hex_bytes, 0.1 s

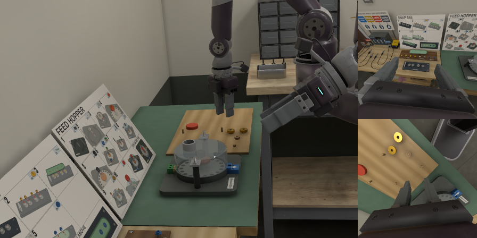R 102 543 1568, 0 100 0, 65 0 -76, 35. L 142 340 906, -87 50 -1, 12 23 97, 94. Base. Camera 678, -3 33 94, 100 10 0

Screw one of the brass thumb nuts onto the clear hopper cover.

8737F781080B8135F8A05800800800800800800000800800800
